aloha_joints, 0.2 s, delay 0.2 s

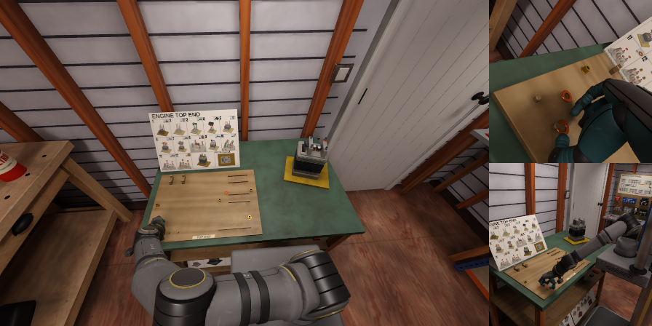R joints -101 65 -41 86 5 22 65, 298 475 11, 0 0 -100, 96 28 0, 16, tips 14 19 90, 14 60 92, 5 37 62. Torso joints 577. Base. Camera 16 155 745, 65 -4 -76, -6 -100 0
[-1.768, 1.129, -0.711, 1.500, 0.086, 0.376, 1.141, 0.20, 0.014, 0.019, 0.090, 0.014, 0.060, 0.092, 0.005, 0.037, 0.062, 0.577, 0.000, 0.000, 0.000]

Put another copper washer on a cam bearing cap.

[-1.765, 1.145, -0.708, 1.494, 0.089, 0.366, 1.147, 0.18, 0.014, 0.022, 0.090, 0.015, 0.057, 0.092, 0.005, 0.037, 0.062, 0.576, 0.000, 0.000, 0.000]
